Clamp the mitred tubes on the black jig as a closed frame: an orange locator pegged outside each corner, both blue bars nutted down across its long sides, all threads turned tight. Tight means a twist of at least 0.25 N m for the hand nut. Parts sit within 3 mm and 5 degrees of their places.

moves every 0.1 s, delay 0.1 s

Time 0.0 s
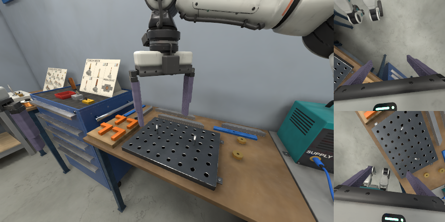C527 R495542323500600500591500542128e566487303 L389559305500600500409500459128e382506231 E475527

hold
R500498500 L500498500
R500491500e500491500 L500491500e500491500
R500483500e500482500 L500483500e500482500
R500477499e500478500 L500477500e500478500
R500474500e499478499 L500474500e501478501
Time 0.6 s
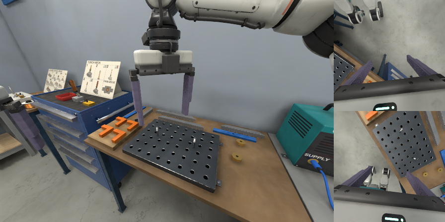C527 R495541323500600500591500542128e566487303 L389559305500600500409500459128e383506232 E475527

R500476500e499479499 L500476500e501478500
R500479500e500480500 L501479500e500479500
R500480500e500480500 L500480500e500480500
R500481500e500480500 L500481500e500480500
R500482500e500481500 L500482500e499481500
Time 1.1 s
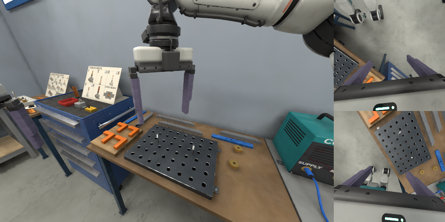C527 R495540323500600500591500542128e565487303 L389557305500600500409500459128e383505232 E475527

R500487500e501482501 L500486500e498482499
R500494500e501489501 Le498490499
hold
hold
hold
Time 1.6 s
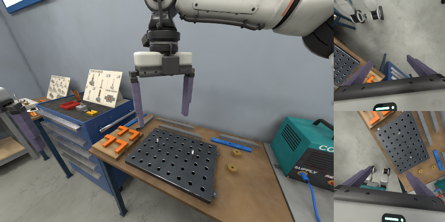C527 R495542323500600500591500542128e566487303 L389560305500600500409500459128e382506231 E475527

R500499500
hold
B508500503
B521500509
B536501516
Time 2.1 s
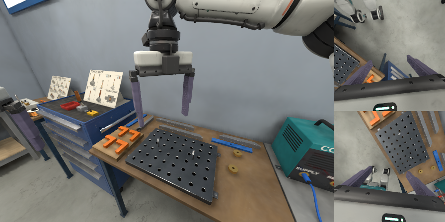C527 R495541323500600500591500542128e565487304 L389559305500600501409500459128e382506232 E475527

B548501521
B556501524
B559501525
L500500500 B558501524
B552501522
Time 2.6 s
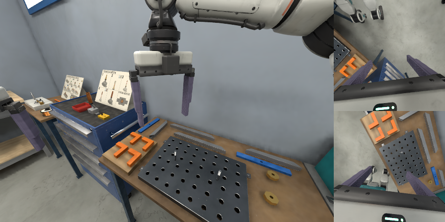C527 R495542323500600500591500542128e566487303 L389559305500600500409500459128e382506231 E475527

B543501519
B531501514
B517500508
B505500499
B502500487
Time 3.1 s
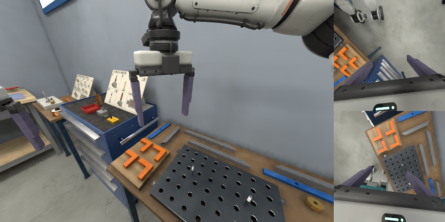C527 R495542323501600500591500542128e566487303 L389559305500600500409500459128e383506231 E475527

B505500473
L500501502 B510500460
R501501502 L501501503 B514499448
L501500502 B516499439
B518499432
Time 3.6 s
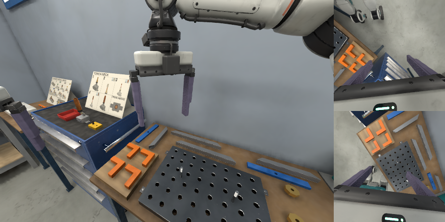C527 R495542323500600500591500542128e566487303 L390559305500600500409500459128e383506232 E475527

B519499428
R500500501 B519499427
B518499428
L501499500 B517499432
B515499438
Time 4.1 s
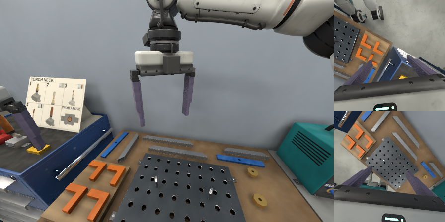C527 R495542323500600500591500542128e566487303 L390559306500600500409500459128e383506232 E475527

B513499448
L500500499 B510499459
R499500499 L499500498 B507500472
B503500486
L498500498
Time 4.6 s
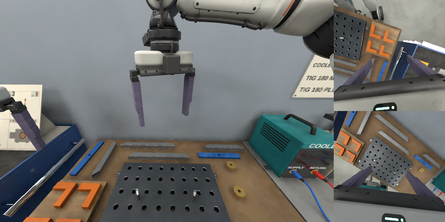C527 R495542323500600500591500542128e566487303 L390559305500600500409500459128e383506232 E475527

R499499499
hold
hold
hold
E510510
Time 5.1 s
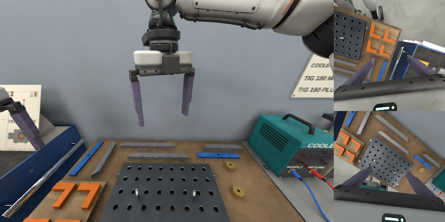C527 R495542323500600500591500542128e566487303 L389559305500600500409500459128e382506231 E475527

E535532
E564560
E584579
E584578
E562557
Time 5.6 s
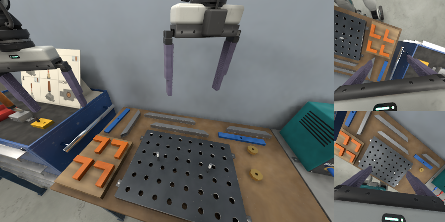C544 R524536322500600500599500512128e585482281 L418554337500600500401500489128e388500269 E493544

hold
hold
hold
hold
hold
hold
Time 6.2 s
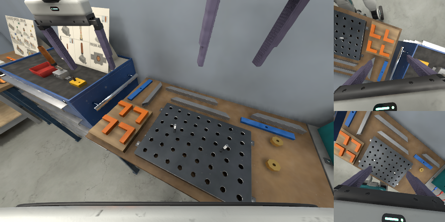C550 R534534319500600500600500500128e590480271 L431552347500600500400500501128e394498283 E500550

R506504500500502500460 L503506496500497500460
R514510500500506500460 L506513491500492500460
R527519500500514500460 L511523483500484500460
R537526500500520500500 L515532477500475500500
R542530500500523501460e530513484 L519540472500466500460
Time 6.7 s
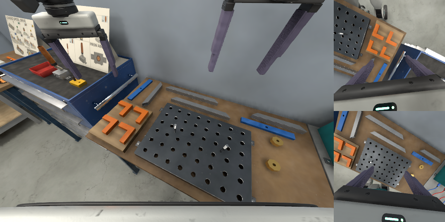C550 R547543319500600500597500476081e599484268 L436564339499600501404500471085e390500281 E500550

R540529500500523500460e528514484 L521545468500460500460e492502494
R530521500500516500471e522516491 L522546467500457499467e495501496
R519513500500508500500e516516498 L521545468500458499500e498502500
R509506500500504499500e508510500 L518544472499464499500e501504504
L514541478499473499500e502506506
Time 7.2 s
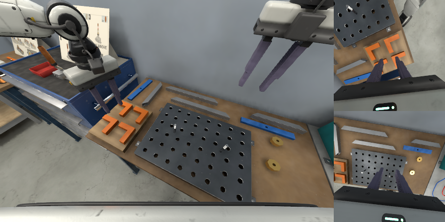C550 R559552319499600500590501456044e610491264 L446586323499600500444500417044e388501280 E500550

R500500500 L508532487500485499500e502507506
L503521495
L501510499
hold
hold
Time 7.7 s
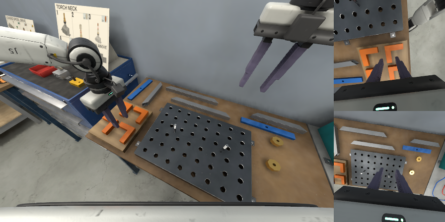C550 R559552319500600500590500456044e610491264 L449596320500600500455500411044e389504282 E500550

L501507500
L502515500499499500500
L502519500e501512508
L501519501e498517507
L500518500
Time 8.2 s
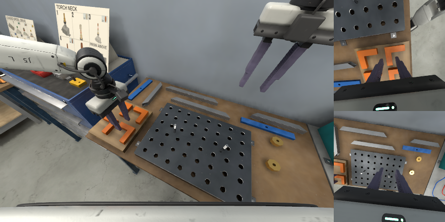C550 R559552319500600500590500456044e610491264 L449604320500600499456499410044e389509285 E500550

L500515500
L500510500
L500507500
hold
L500501500
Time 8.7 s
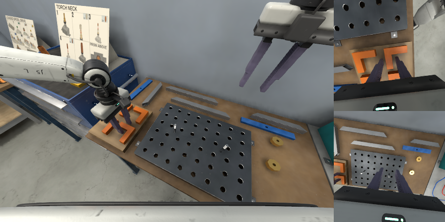C550 R559552319500600500590500456044e610491264 L449609320500600499456499410044e389512287 E500550

L500500500500500500460
L500500500500500500460
L500500500500500500460
hold
L500500500500500500472
hold
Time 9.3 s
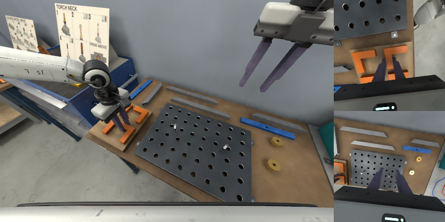C550 R559552319500600500590500456044e610491264 L449609320500600500456500410024e389512286 E500550

L500500500500500500500
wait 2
L500492500
L500483500
L501473500500498500500
L502467500500495500500
L510470505500488500500
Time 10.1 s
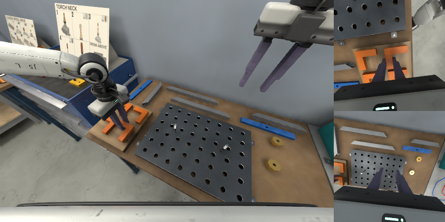C550 R559552319500600500590500456044e610491264 L449601320500600500458500409023e388508284 E500550

L521478510500479500500
L535488516500468500500e534486518
L545494521500459500500e545488523
L549498522500454500500e550492523
L549499522501452499500e550495519
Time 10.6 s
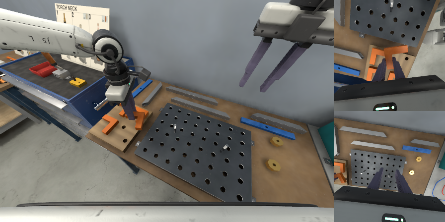C550 R559552319500600500590500456044e610491264 L466594327499600499512500401023e408502293 E500550

L549499522501452499500e551497515
L549498523501453499500e553501513
L549499523501458499500e552505510
L544501521501465499500
L527508513501478499500
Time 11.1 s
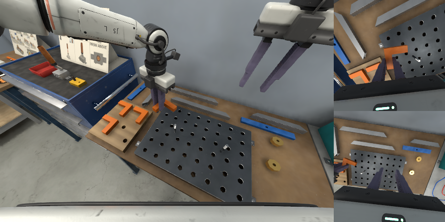C550 R559552319500600500590500456044e609491264 L492594339499600499583500444023e436504300 E500550

L510512505501491499500
L500509501501497499500
hold
hold
hold
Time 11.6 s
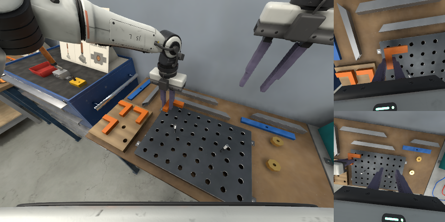C550 R559552319500600500590500456044e610491264 L497598341500600500590500457023e439506301 E500550

L501502502500501500500
L501506504
L501508503
L501507502501500499500
L501505500
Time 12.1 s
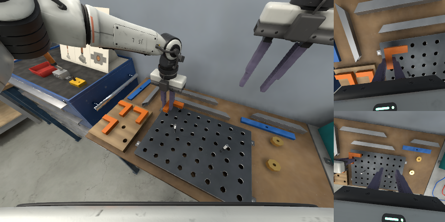C550 R559552319500600500590500456044e610491263 L497601343500600500590500456023e440508301 E500550

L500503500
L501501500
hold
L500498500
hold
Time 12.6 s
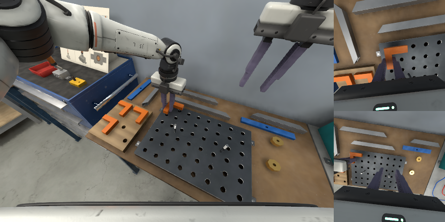C550 R559552319500600500590500456044e610491264 L498603343500600500590500456023e440509302 E500550

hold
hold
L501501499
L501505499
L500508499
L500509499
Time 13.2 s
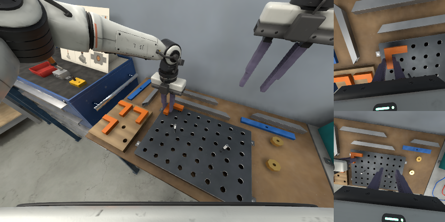C550 R559552319500600500590500456044e610491264 L498604343501600500590500456001e440510302 E500550

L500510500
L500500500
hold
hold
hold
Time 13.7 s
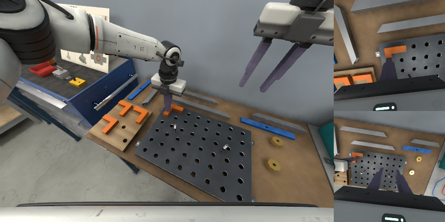C550 R559552319500600500590500456044e610491263 L498605343500600500590500456000e440510302 E500550

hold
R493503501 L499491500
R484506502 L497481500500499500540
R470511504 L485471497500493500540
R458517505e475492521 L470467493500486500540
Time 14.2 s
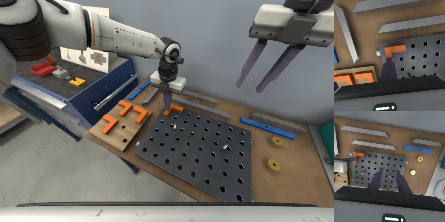C550 R554553320500600500590500456044e606490268 L497600342500600500591500458000e437506301 E500550

R450520506e468491525 L454471490500479500540
R446521507e463494527 L444478487499474500532
R445522508e460497528 L440481486499470500500e446484479
R445522507e458500526 L440482485499467500500e443493478
R445521507e457503524 L440482486499465500500e444500475
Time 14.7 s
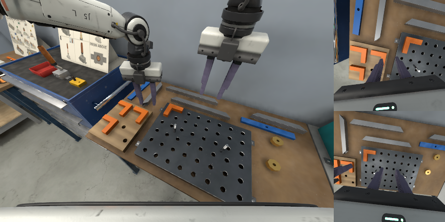C550 R526565323501600500590499456044e585487282 L469586336501600501600499502044e410494290 E500550

R445521507e455506523 L439482486499464501500e447504472
R445522507e453509521 L439482486499465501500e449509470
R445522507e452512518 L439482486499465501500e451515469
R445521508501501501500e450515515 L439482486499466501500e456516467
R445521508e449518512 L440482486499469501500e462517466
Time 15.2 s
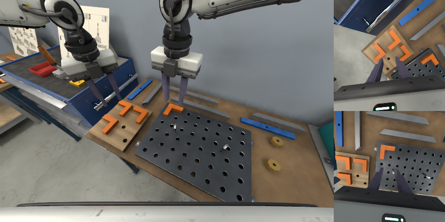C550 R497577327501600499590499456044e558493293 L437576329501600501577499563044e382500273 E500550

R445522508e449522509 L442482487499473501500e468519468
R446522508e449525506 L446484488499477501500e475516471
R453524507e454527503 L460488491499484501500
R462526506e464530503 L475493494499491501500
R479524505e481527505 L488497498499496501500
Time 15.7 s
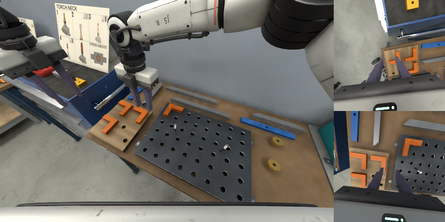C550 R469589330501600499590499455044e532507297 L411568323501600501545499589044e370507259 E500550

R492518503 L496499500
R499510502
hold
hold
hold
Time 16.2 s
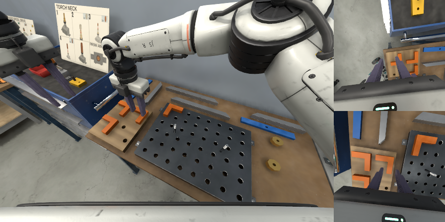C550 R465596331500600500590500455044e530512298 L409567322500600500543500590044e369507259 E500550

hold
hold
R501507500
R501514499
R501519499
R501519500
